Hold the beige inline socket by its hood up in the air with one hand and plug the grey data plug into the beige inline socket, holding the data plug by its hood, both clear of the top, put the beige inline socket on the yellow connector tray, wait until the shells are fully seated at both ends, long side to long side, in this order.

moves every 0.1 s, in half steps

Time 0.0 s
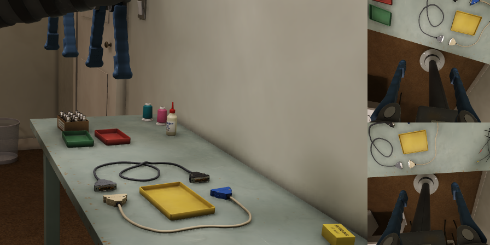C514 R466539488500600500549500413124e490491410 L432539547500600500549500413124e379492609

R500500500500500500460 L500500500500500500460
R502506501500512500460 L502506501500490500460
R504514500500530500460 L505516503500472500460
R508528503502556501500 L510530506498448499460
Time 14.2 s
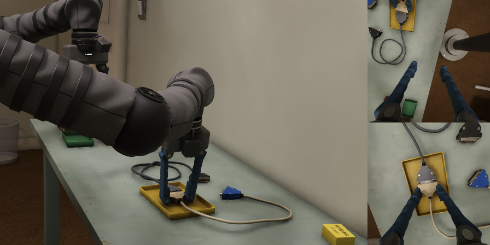C514 R502614523494599514591499541042e485548433 L446577555507599486410501457066e375536610

hold
hold
R501504498500502500518
hold
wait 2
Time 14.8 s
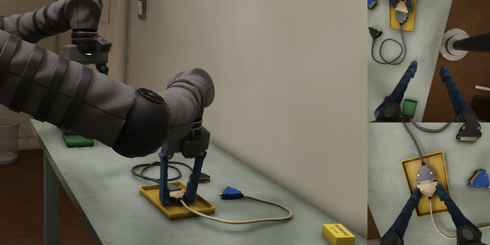C514 R502614523494599514591499541053e484548433 L446577555507599486410501457066e375536610

hold
hold
R500496500
R499484497
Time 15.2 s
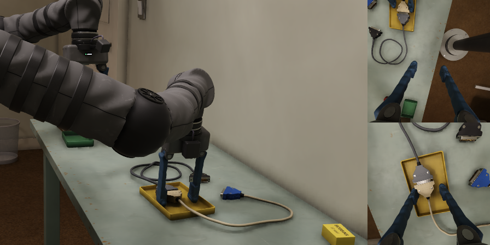C514 R502614523494599514591499541060e484548433 L446577555507599486410501457066e375536610

R500468493
R502444482
R503426469
R503412447
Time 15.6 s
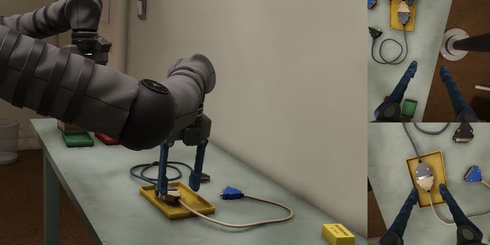C514 R503605520495599514591499540060e486545430 L446577555507599486410501457066e375536610

R500412426
R498420406
R495436397
R494456406
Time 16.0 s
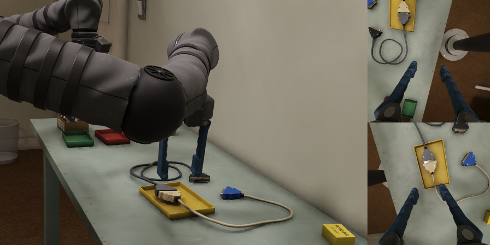C514 R502592505495599515592498540060e489538416 L446577555507599486410501457066e375536610

R495474426
R495488456
hold
R499498494
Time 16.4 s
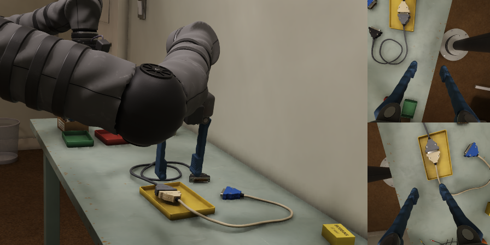C514 R501590497495599515591499540060e489536407 L446577555507599486410501457066e375536610

hold
hold
hold
hold
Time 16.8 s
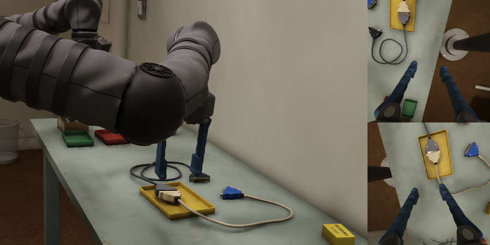C514 R501590497494599514591499541060e489536407 L446577555507599486410501457066e375536610

hold
hold
hold
hold
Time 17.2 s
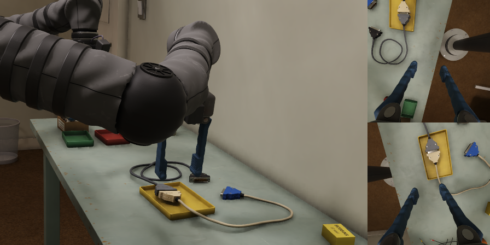C514 R501590497494599514591499540060e489536407 L446577555507599486410501457066e375536610

hold
hold
hold
hold
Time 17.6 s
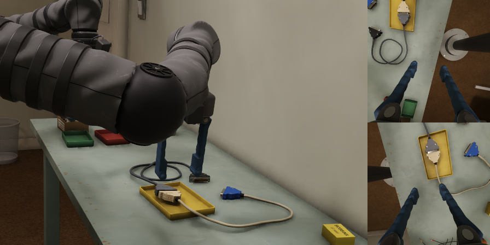C514 R501590497494599514591499540060e489536407 L446577555507599486410501457066e375536610

hold
hold
hold
hold
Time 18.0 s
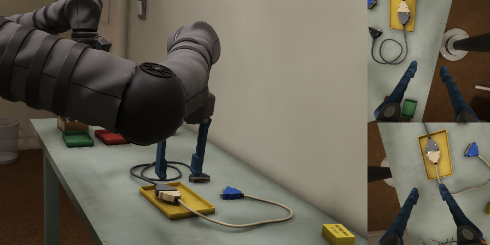C514 R501590497494599514591499540060e489536407 L446577555507599486410501457066e375536610

done
